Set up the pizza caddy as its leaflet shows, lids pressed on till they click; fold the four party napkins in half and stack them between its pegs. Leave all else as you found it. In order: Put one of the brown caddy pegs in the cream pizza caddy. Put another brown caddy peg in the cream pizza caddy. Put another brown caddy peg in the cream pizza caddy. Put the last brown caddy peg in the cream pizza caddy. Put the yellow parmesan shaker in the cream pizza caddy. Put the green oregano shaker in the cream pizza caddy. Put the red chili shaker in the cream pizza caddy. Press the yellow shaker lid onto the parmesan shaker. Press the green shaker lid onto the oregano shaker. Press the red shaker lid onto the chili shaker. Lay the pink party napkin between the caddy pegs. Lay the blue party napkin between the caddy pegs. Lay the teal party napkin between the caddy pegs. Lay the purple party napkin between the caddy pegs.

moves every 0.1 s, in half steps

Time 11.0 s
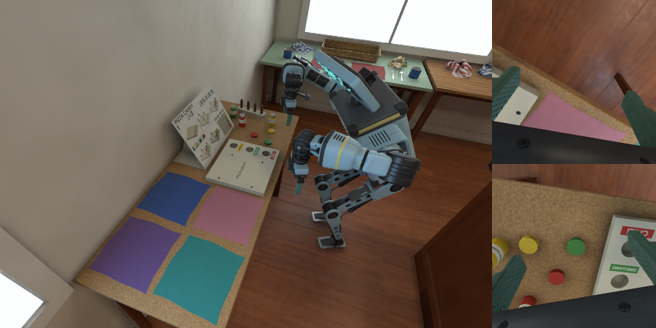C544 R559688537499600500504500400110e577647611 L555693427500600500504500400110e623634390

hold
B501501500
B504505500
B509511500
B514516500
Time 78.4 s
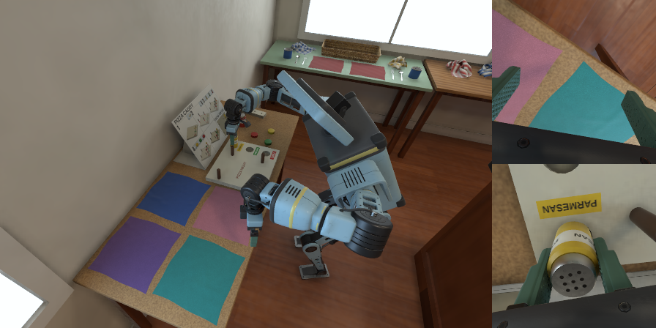C544 R488719524500600500478500403042e542669579 L510693370500600500504500400110e578634333

hold
R502506499
R502514499
R503516500e501498502
R503514500
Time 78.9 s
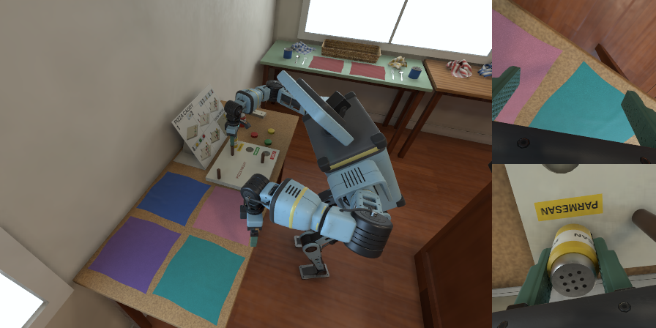C544 R488722524500600500478500403042e542670579 L510693370500600500504500400110e578634333

R502508499
hold
hold
R502504499
R502502499502500499524
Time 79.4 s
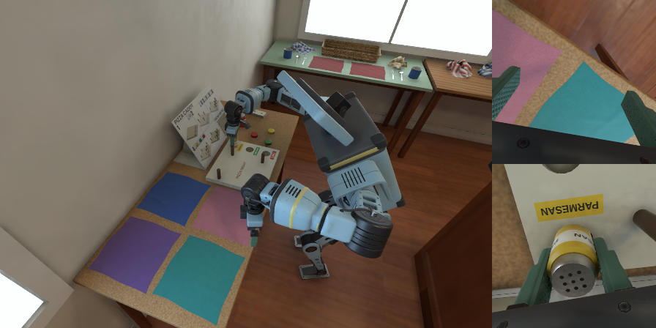C544 R488722524500600500478500403042e542670579 L510693370500600500504500400110e578634333

hold
hold
hold
hold
hold
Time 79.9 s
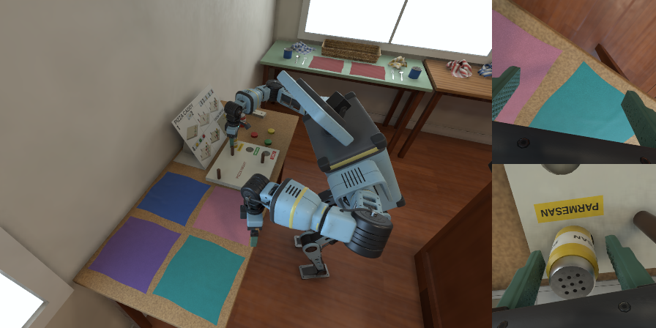C544 R488722524500600500478500403066e542670579 L510693370500600500504500400110e578634333

R500490500
R500480500
R500464500
R498448501
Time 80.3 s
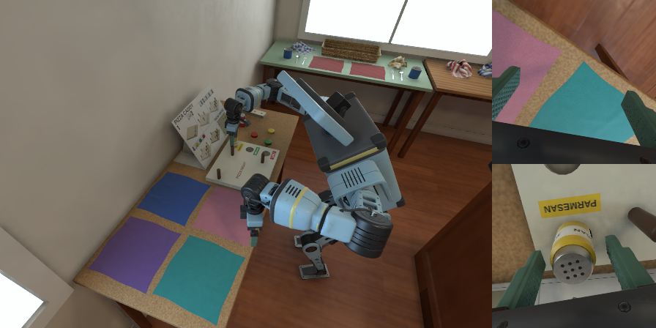C544 R488716524500600500478500403066e542668579 L510693370500600500504500400110e578634333

R498430507
R499424518500502500500
R498442548500508500500
R497466580500512500500
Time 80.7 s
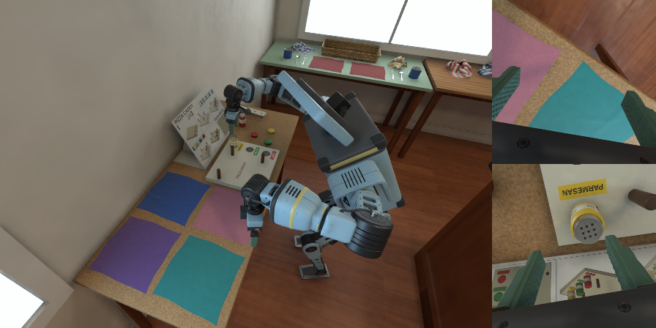C544 R488703529500600500475500403066e544663580 L510693370500600500504500400110e578634333

R497488594500514500500
R495498598500516500500e539502536
R495500598500516500500e539500533
R495500598500516500500
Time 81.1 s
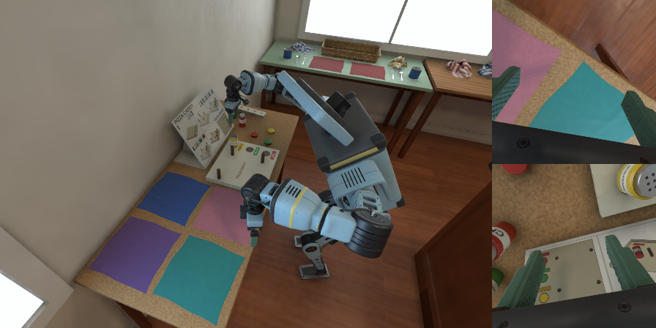C544 R487701551500600500464500407066e552663588 L510693370500600500504500400110e578634333

R495500598500516500500
R496500600500516500500
R498500598503514500500
R497500597503514500500
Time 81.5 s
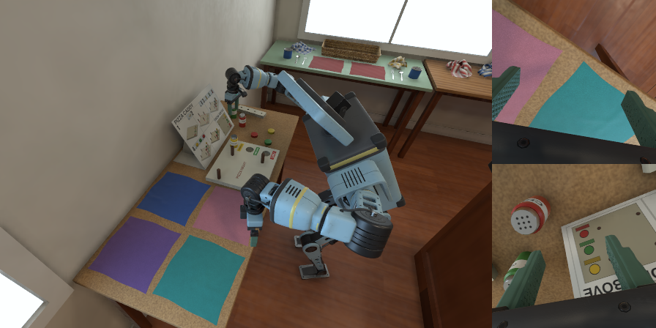C544 R486701573500600500453500412066e558665593 L510693370500600500504500400110e578634333

R495500598500516500500
R496502600500516500500
R495502598503516500500e503496500
R496508592503514500500e498494497
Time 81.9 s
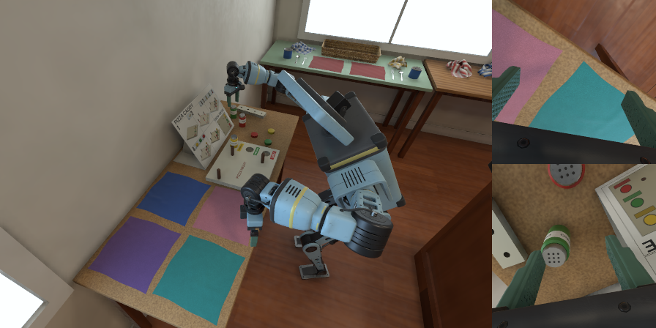C544 R484702597500600500442500419066e559665594 L510693370500600500504500400110e578634333

R497528574501512502500
R498550551501508502500
R499560526
R500564507
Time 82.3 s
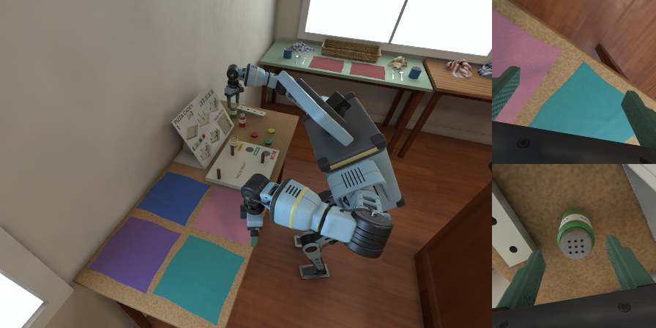C544 R484713606500600500438500422066e559668594 L510693370500600500504500400110e578635333

R500560500
R499554498
R500542500
R500526500
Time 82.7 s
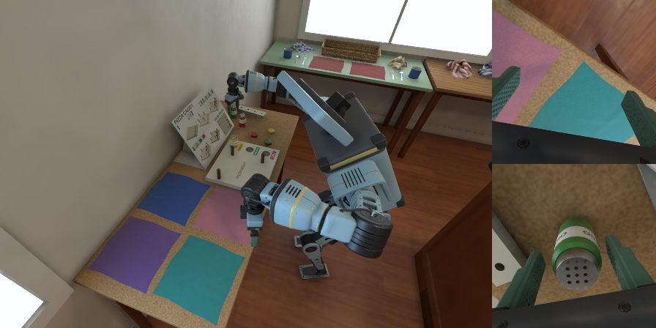C544 R484723606500600500438500422066e560672595 L510693370500600500504500400110e578635333

R500512500
hold
hold
hold
R499500496500500500486
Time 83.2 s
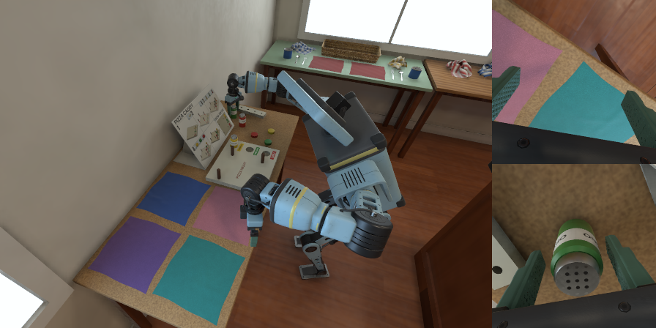C544 R484724606500600500438500422066e560673595 L510693370500600500504500400110e578635333

R498500491500500500460
R498500494500500500460
R499500498500500500460
R500500500500500500490
R500500500500500500490
R500500500500500500490
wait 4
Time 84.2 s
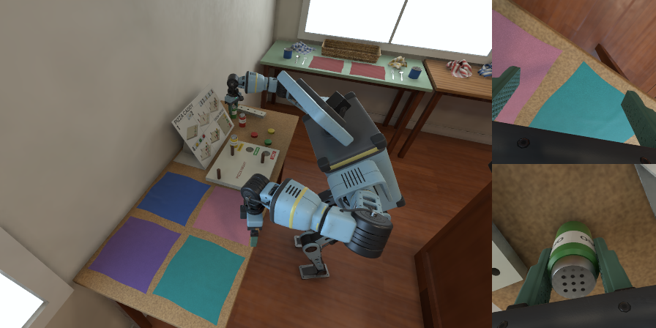C544 R484724605500600500438500422042e560673595 L510693370500600500504500400110e578635333

R500490500
R500480500
R500464500
R500448500
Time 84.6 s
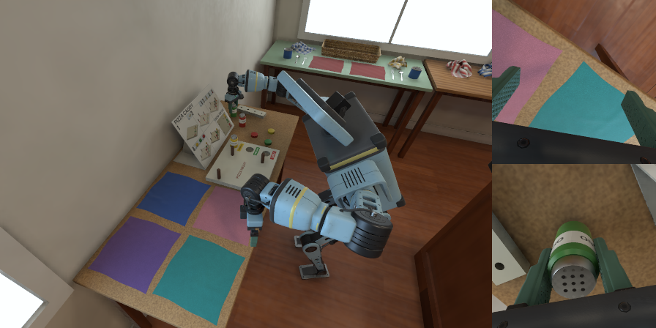C544 R484720605500600500438500422042e560671595 L510693370500600500504500400110e578635333

R499432498
R499422496
R505420479499498498500
R512426459499494498500e506466498
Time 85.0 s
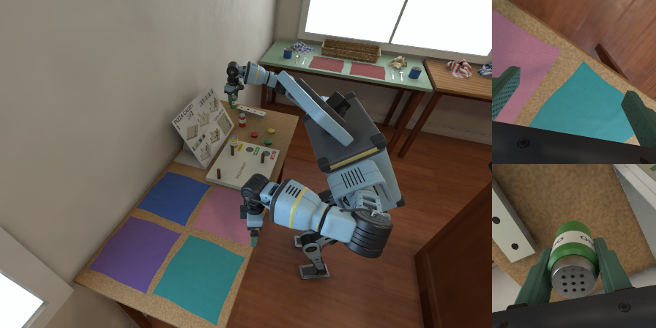C544 R484704603500600500439499421042e559666594 L510693370500600500504500400110e578635333

R519452434500490500500e519480509
R525482417500486500500
R528498410499486498500
R526500407499486498500
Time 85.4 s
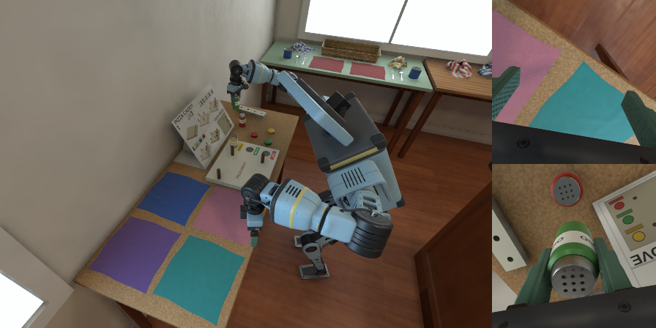C544 R489697587500600501446500416042e563664596 L510693370500600500504500400110e578635333

R526500407499484498500
R527502405499484498500
R527502405497486500500
R527500405497484500500e490490493
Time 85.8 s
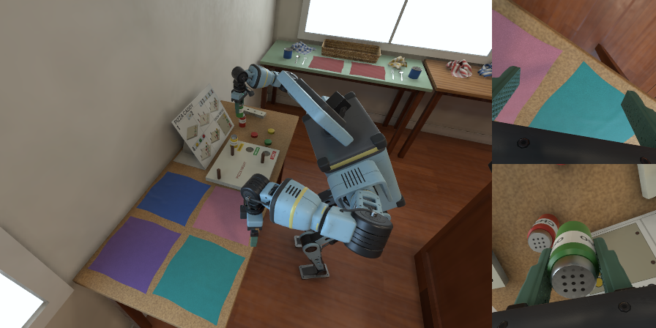C544 R495697569500600501455501411042e563665596 L510693370500600500504500400110e578635333

R527500405499484498500
R527500405499486498500
R527502405497486500500
R526500407497484500500
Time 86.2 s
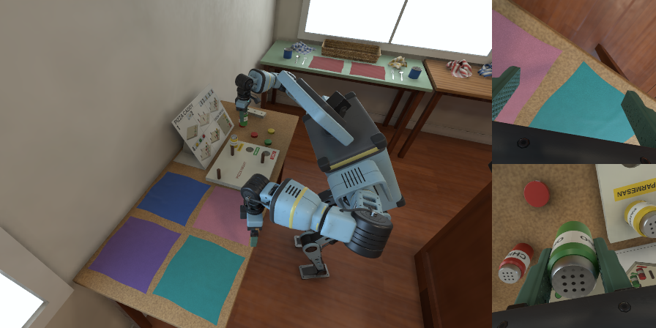C544 R502697546500600500467500406042e559663593 L510693370500600500504500400110e578634333

R527500408499484498500e465488473
R527500408500486500500e466482471
R526506411500486500500
R524516418499486498500
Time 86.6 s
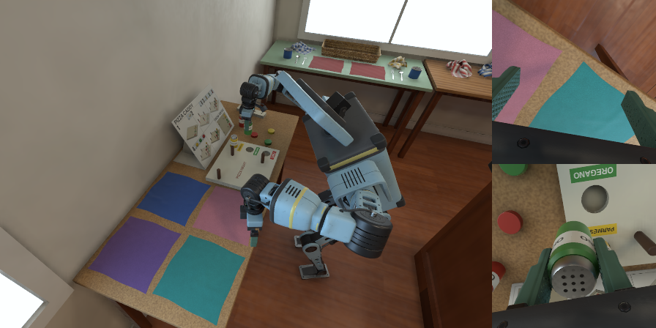C544 R508698526500600501478501402042e551660587 L510694370500600500504500400110e578635333

R517538443499490498500
R509556468
R505558486
R502552496498498501500
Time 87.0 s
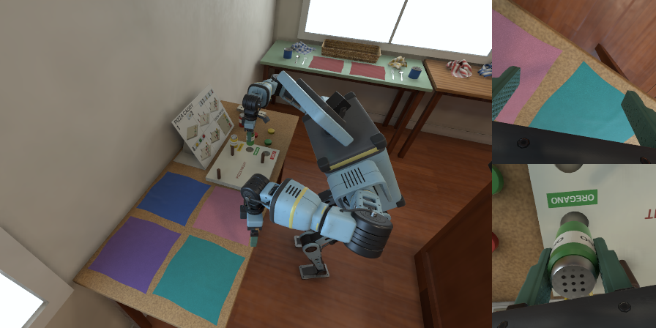C544 R510709517501600500482500402042e547664584 L510693370500600500504500400110e578635333

R501538502
R500524503500500500500e501506504
R500510500e500498500
Re500496500
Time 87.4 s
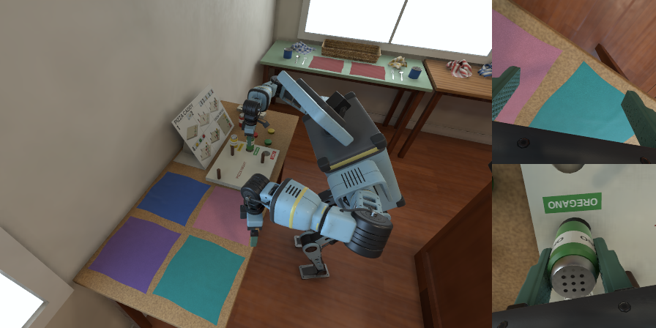C544 R510715517500600500483500401042e547666584 L510693370500600500504500400110e578634333

R500500500
hold
hold
hold
R502504499
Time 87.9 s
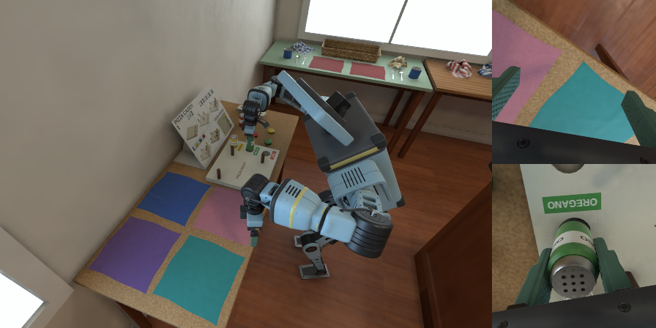C544 R510715517500600500483500401042e547666584 L510693370500600500504500400110e578634333

R502510499
R500514500
R500516500
R500514500
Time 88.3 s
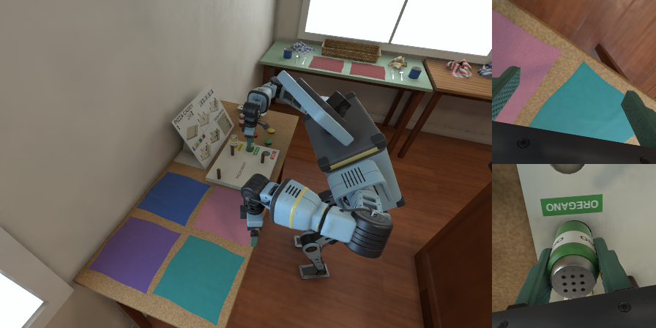C544 R511718517500600500483500401042e547667585 L510693370500600500504500400110e578634333

R500512500
hold
R502504499
hold
hold
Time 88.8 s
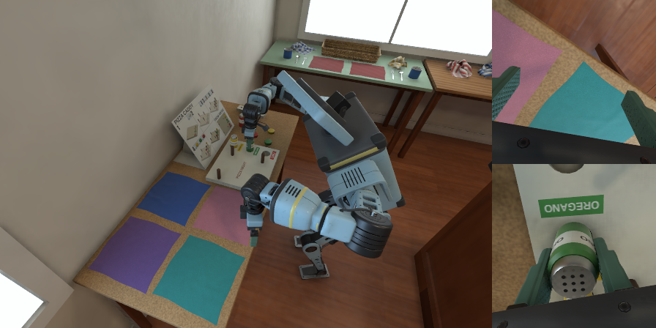C544 R510719517500600500483500401042e547668585 L510693370500600500504500400110e578634333

R502504499
R502510499
R503512500
R503512500
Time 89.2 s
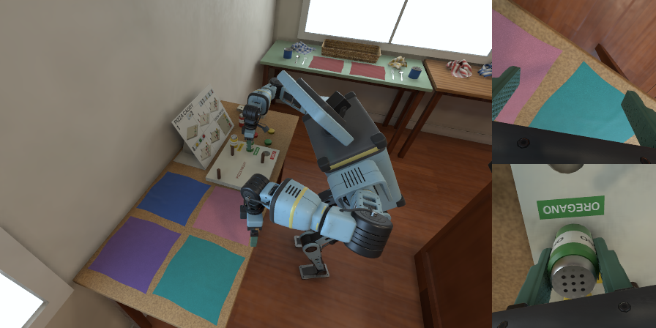C544 R510721517500600500483500401042e547669585 L510693370500600500504500400110e578634333

R503512500
R502512499
hold
hold
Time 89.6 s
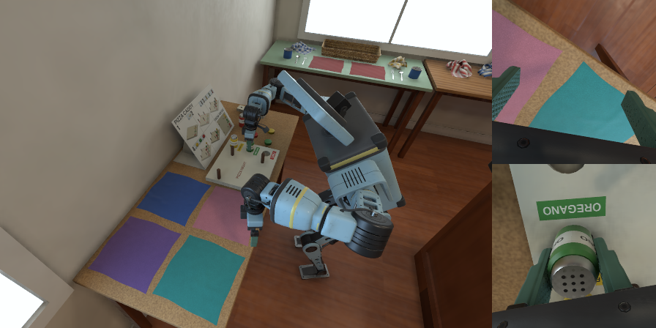C544 R510722517499600500483500401042e547669585 L510693370500600500504500400110e578634333

R502508499
R502504499499500498524
hold
R500502500
hold
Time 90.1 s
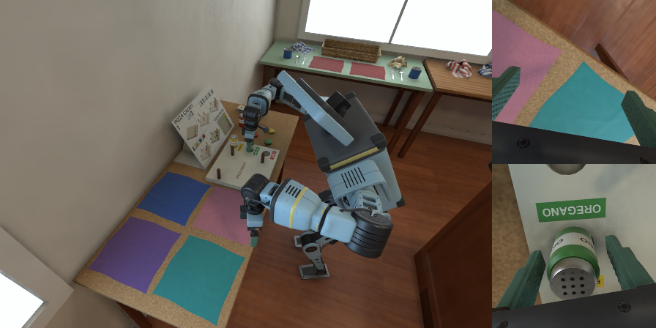C544 R511722517500600500483500401066e547670585 L510693370500600500504500400110e578634333

hold
hold
R500490500
R500480500
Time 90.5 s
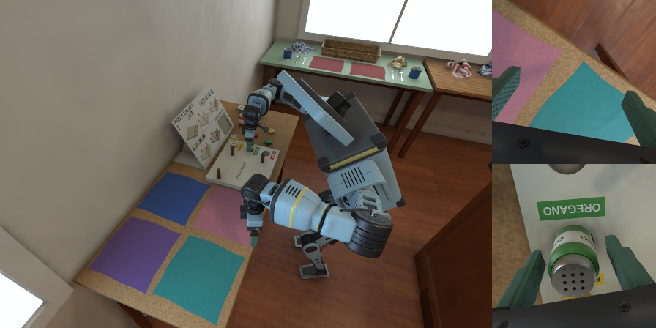C544 R511721517500600500483500401066e547669585 L510693370500600500504500400110e578634333

R500466500
R500452500
R500436503e503470498
R497428512500502500500e507464500
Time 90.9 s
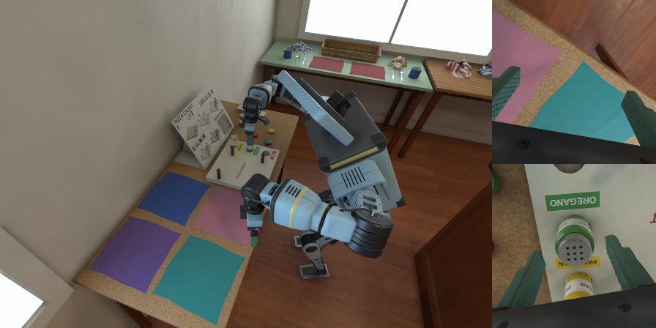C544 R511709517500600500483500401066e548665585 L510693370500600500504500400110e578634333

R491438539500506500500
R487460569500510500500
R485480588500512500500
R484496593502512499500
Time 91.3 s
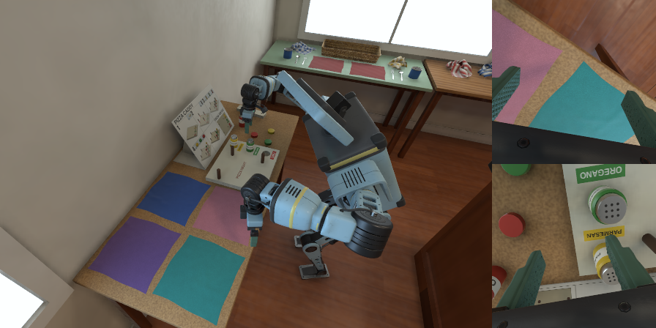C544 R508701531500600500476500403066e555663590 L510693370500600500504500400110e578634333

R484500593502512499500
R483500592500512500500
R484502593500512500500e541506525
R484502593500512500500
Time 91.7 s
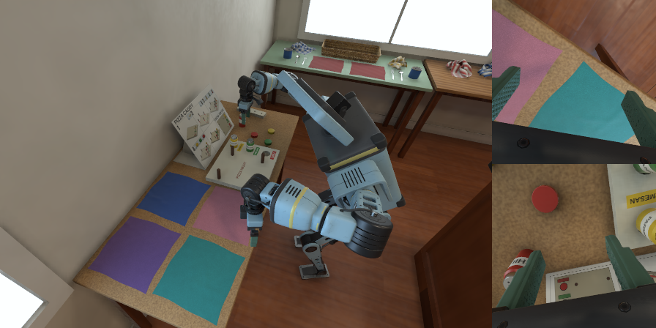C544 R504701554500600499466500406066e564665597 L510693370500600500504500400110e578634333

R483500595501512502500
R483502595503512500500
R483504592502512499500
R486512585500512500500
